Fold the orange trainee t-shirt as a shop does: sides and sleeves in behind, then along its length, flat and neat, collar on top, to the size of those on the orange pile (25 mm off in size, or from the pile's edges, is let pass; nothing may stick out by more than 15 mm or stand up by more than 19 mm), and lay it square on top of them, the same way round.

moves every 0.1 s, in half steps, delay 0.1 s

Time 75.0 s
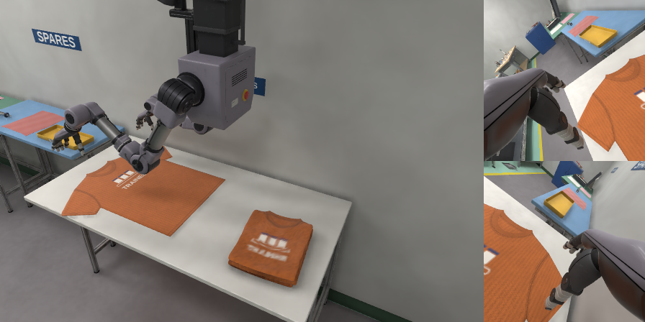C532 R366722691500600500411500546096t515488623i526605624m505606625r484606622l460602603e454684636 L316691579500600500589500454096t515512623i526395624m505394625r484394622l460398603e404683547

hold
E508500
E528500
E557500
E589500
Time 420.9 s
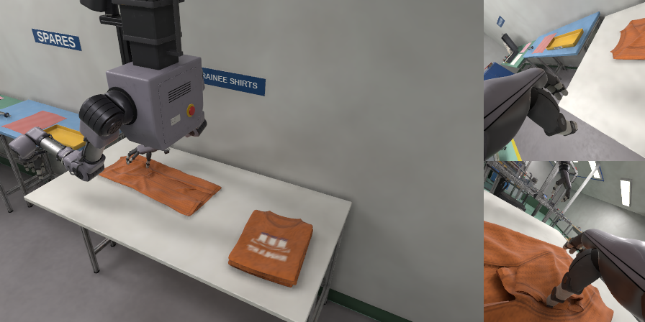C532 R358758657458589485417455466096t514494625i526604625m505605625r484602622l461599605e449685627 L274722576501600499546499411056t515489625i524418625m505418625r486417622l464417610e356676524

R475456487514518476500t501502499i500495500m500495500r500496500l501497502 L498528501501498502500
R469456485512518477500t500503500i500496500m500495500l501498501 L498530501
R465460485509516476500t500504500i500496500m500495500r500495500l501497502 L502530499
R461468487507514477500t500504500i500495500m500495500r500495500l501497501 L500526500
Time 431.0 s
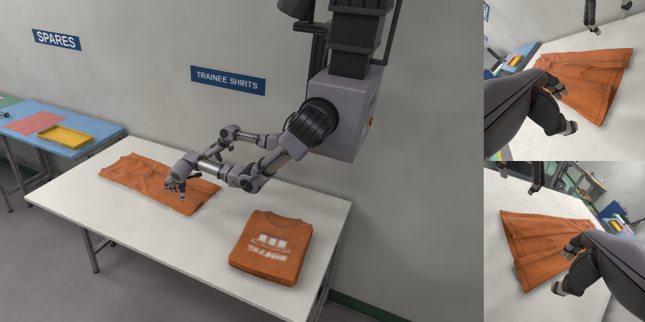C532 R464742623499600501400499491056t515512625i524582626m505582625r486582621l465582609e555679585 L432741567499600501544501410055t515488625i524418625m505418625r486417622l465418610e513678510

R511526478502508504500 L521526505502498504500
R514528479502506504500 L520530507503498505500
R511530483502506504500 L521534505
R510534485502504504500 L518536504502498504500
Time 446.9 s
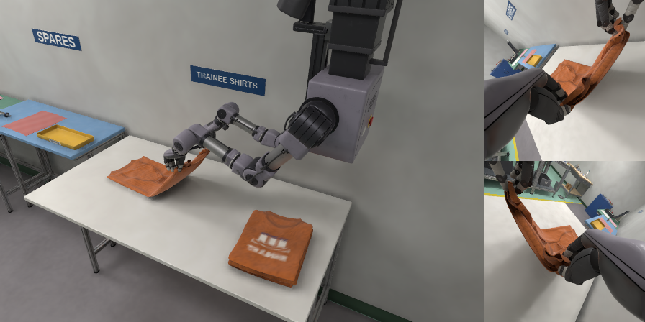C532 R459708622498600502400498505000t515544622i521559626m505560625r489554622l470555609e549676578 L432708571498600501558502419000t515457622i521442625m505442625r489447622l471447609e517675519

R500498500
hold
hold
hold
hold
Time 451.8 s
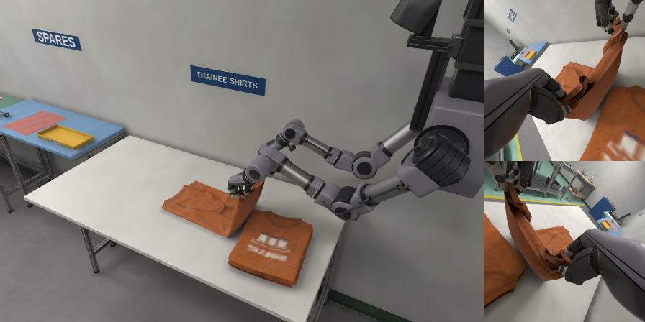C532 R523708578498600501400498504000t515544622i521559626m505560625r489553622l470555609e611675537 L497708528498600501559502419000t515457622i521442625m505442625r489448622l471447609e580675478

B556510488
B548509490
B539507491
Rt504523488 B527505494
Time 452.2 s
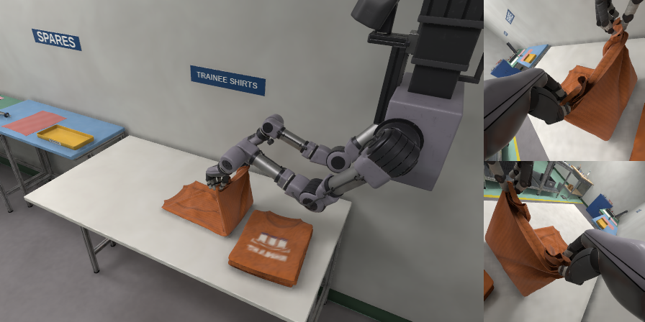C532 R504708590498600501400498507000t515544622i521559626m505560625r489553622l470555609e592675545 L476708540498600501556502417000t515456622i521442625m505442625r489448622l471447609e559675487

B513502497
hold
hold
hold
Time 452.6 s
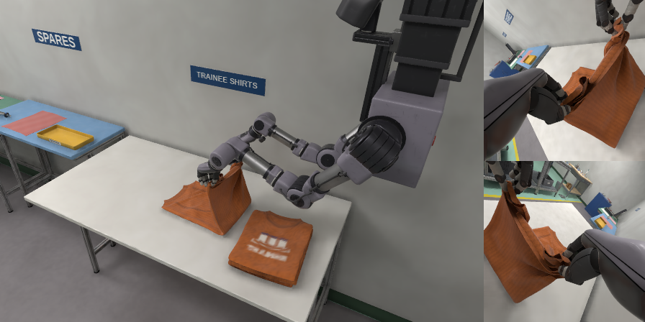C532 R501708593498600501400498508000t515544622i521559626m505560625r489553622l470555609e590675547 L472708543498600501556502417000t515456622i521442625m505442625r489448622l471447609e556675488

hold
hold
hold
hold
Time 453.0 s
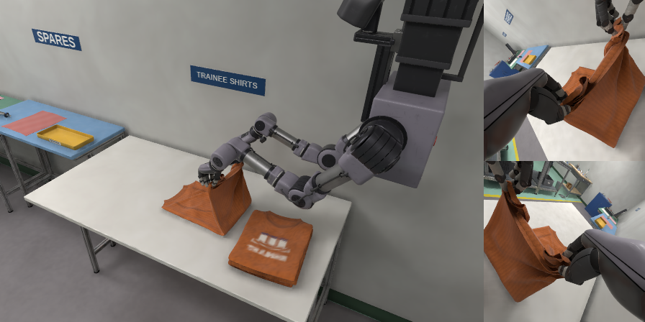C532 R501708593498600502400498508000t515544622i521559626m505560625r489553622l470555609e590675546 L472708543498600501556502417000t515456622i521442625m505442625r489448622l471447609e556675488

R500508500e500508500 L500508500e500508500
R500524500e500524500 L500524500e500524500
R502538499e500538500 L502538499e500538500
R500538500e500540500 L500538500e500540500
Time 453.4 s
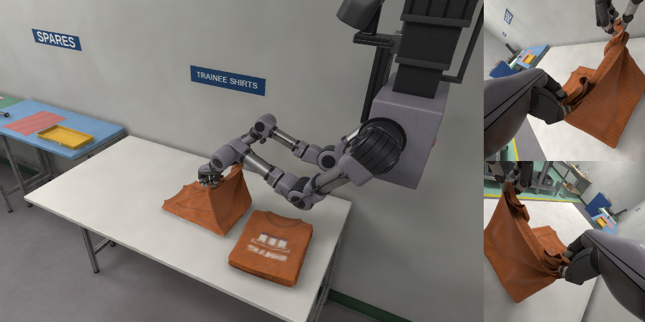C532 R501712593498600501400498508000t515544622i521559626m505560625r489553622l470555609e590680546 L472712543498600501556502417000t515456622i521442625m505442625r489448622l471447609e556680488

R500528500e500532500 L498528501e500532500
R498514501 L498514501
hold
hold
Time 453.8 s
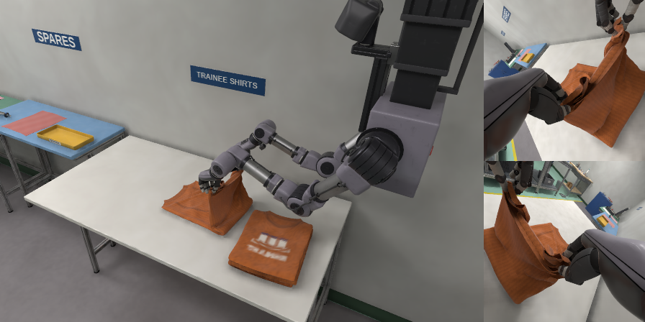C532 R501716593498600502400498508000t515544622i521559626m505560625r489553622l470555609e590684547 L472717543498600501556502417000t515456622i521442625m505442625r489448622l471447609e555684488

hold
hold
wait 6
R500498500e498506501 L500498500e498506501
Re497512499 Le499512503
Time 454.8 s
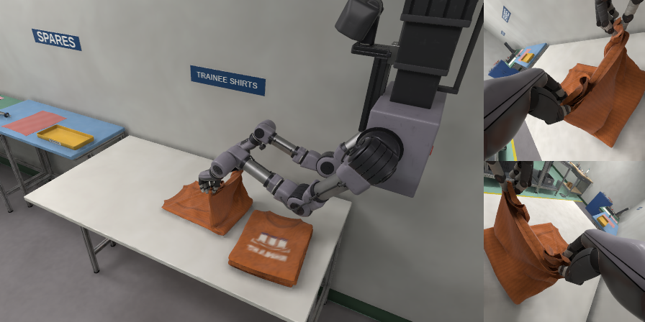C532 R501717593498600502400498508000t515544622i521559626m505560625r489553622l470555609e590684547 L472717543498600501556502417000t515456622i521442625m505442625r489448622l471447609e555684488

Re496514500 Le498514504
Re496516500 Le498516504
Re494520501 Le496520505
Re491524501 Le495524507
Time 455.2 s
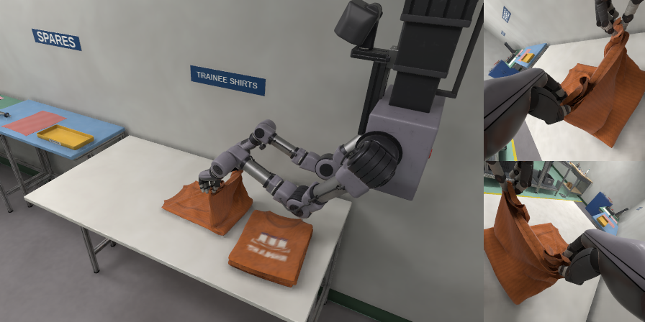C532 R501716593498600502400498508000t515544622i521559626m505560625r489553622l470555609e588688546 L472716543498600501556502417000t515456622i521442625m505442625r489448622l471447609e555688489

Re491526501 Le495526507
R500498500e489528502 L500498500e493528508
Re488528503 Le492528509
Re488528503 Le492528509
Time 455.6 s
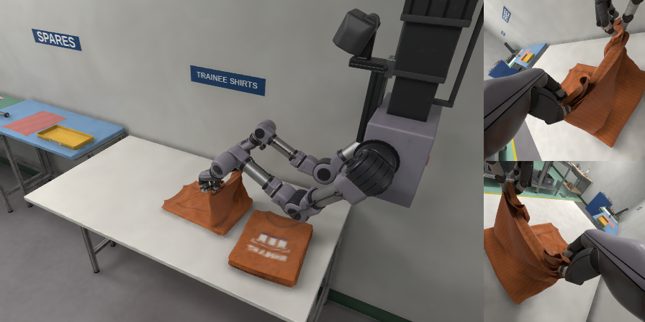C532 R501716593498600502400498508000t515544622i521559626m505560625r489553622l470555609e586694547 L472716543498600501556502417000t515456622i521442625m505442625r489448622l471447609e554694491

Re488530503 Le492530509
Re486530504 Le490530510
Re487530505 Le490530510
Re485528506 Le489528509
